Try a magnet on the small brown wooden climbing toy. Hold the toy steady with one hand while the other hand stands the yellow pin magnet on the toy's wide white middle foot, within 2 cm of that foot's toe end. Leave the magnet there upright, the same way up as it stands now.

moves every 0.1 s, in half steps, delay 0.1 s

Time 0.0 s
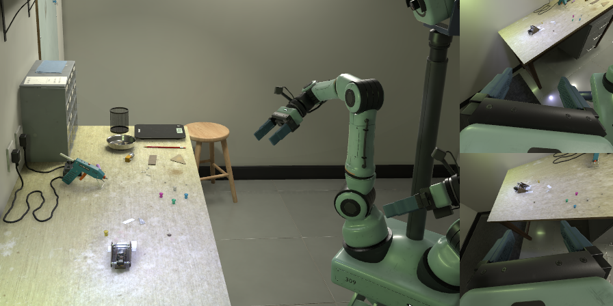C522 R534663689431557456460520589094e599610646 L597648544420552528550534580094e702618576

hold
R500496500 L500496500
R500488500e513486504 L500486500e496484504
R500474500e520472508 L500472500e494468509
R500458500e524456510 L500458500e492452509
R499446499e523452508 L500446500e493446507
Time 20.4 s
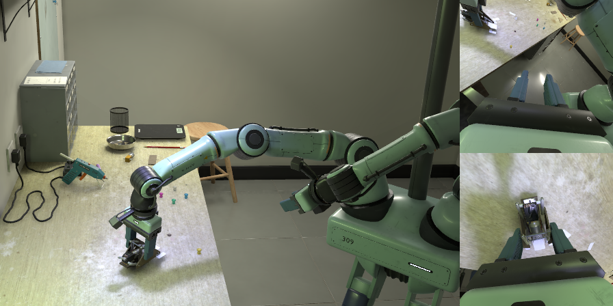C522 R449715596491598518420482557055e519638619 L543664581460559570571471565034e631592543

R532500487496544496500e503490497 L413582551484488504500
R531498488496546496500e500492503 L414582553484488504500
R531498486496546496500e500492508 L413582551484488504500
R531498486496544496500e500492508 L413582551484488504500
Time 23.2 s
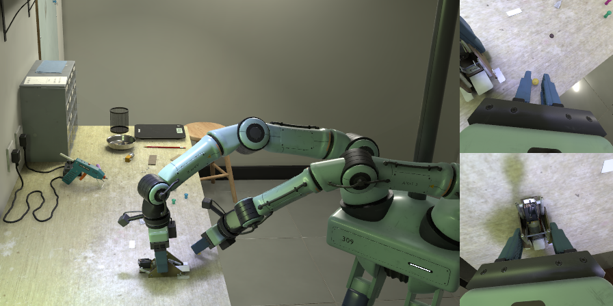C522 R465719589509599510485492599055e519635621 L487721615443572539556499583023e586642585

hold
hold
L500500500501500501497
L500500500501500501496
hold
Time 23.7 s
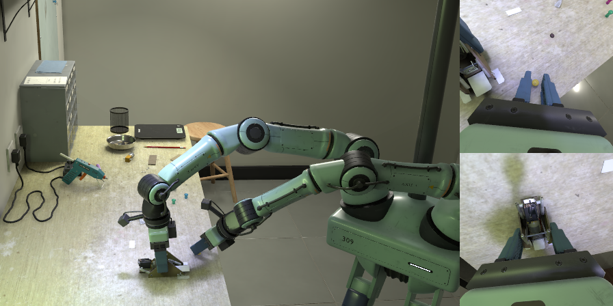C522 R465719589509599510485492599055e519635620 L487722616443572539555499583021e586643586

L500500500500500500497
hold
L500500500500500500497
hold
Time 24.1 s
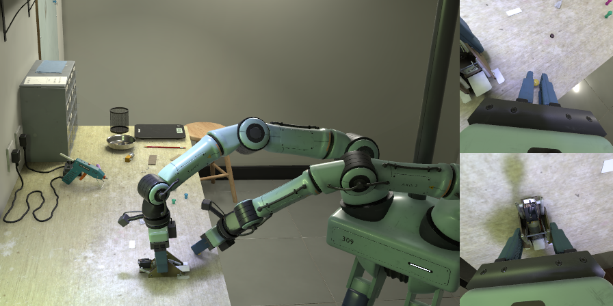C522 R465719589509599510485492599055e519635620 L487722615442572539555499583016e586643585

L500500500500500500497
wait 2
L500498500
L500490500
L499476499
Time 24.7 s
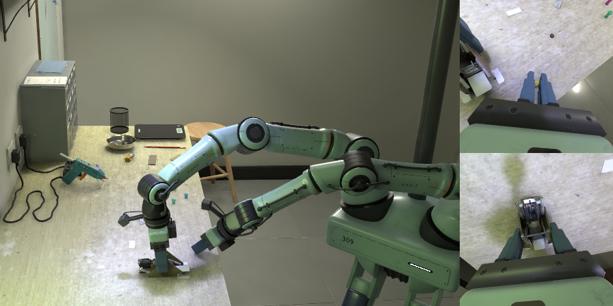C522 R465719589509599510485492599055e519635620 L487722615442572539555499583013e586643585

L497458492500494500500
L493448482500488500500
L487456465500476500500
L481474451499466499500
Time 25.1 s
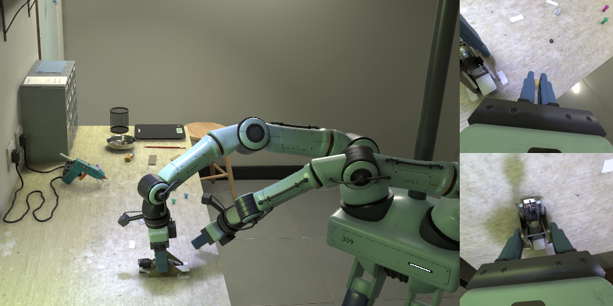C522 R465719589509599510485492599055e519635620 L486716614441572537553499585013e586638585

L480492441499460499500
L478496436499458499500
L478500436500458500500
L477500435500456500500
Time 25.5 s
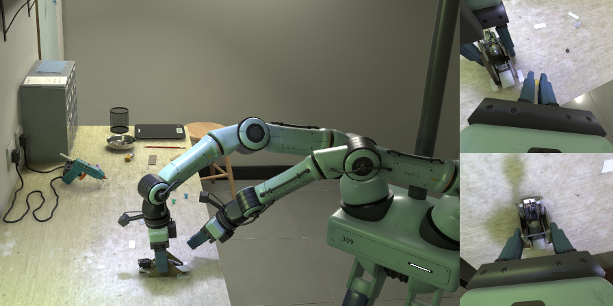C522 R465719589509599510485492599055e519635620 L483713605435572524534500594013e587635589

L478500434499456501500
L481502439499460501500
L487510456499470501500
L493520479
